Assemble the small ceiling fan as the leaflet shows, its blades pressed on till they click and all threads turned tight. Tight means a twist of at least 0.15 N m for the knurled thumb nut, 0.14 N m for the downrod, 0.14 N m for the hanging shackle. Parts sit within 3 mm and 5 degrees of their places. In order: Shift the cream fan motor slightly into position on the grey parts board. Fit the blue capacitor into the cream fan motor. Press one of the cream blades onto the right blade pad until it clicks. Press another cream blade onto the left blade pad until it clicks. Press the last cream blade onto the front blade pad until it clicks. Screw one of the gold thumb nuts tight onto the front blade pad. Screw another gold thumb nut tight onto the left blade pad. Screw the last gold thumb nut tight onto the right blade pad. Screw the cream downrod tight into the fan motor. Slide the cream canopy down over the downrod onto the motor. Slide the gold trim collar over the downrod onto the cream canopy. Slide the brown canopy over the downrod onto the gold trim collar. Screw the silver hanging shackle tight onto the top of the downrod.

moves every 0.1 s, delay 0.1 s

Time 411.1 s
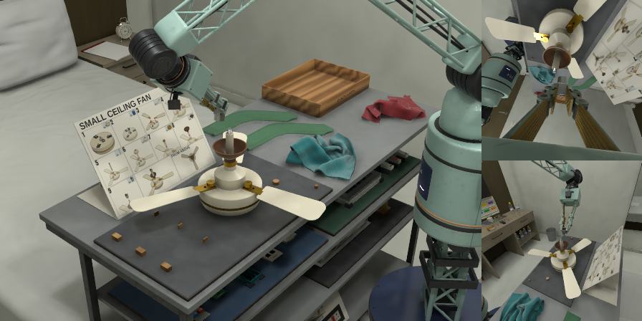C530 R487687641542558570415499552021e547582623

R509513494509501494500
R504515498504501497500
R501512499
R500506500
hold
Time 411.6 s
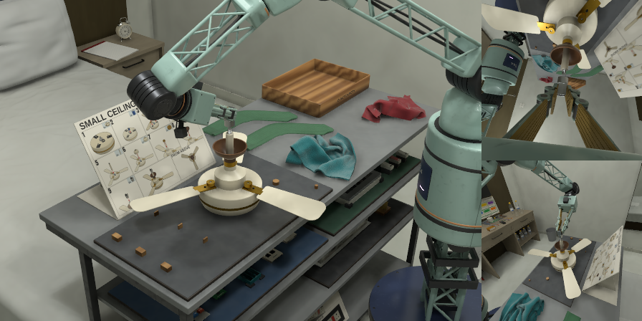C530 R489692639546549574415500553021e543591618

R500500500
hold
hold
R500500500
R500502500
R501503500
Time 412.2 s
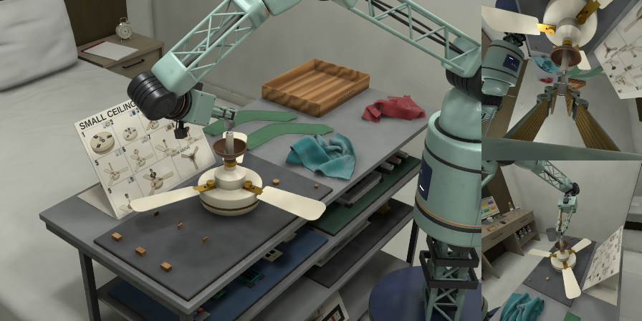C530 R489693639546550573415500553021e543590618

R500504500
R500505500
R500506500
R500505500
R500505500
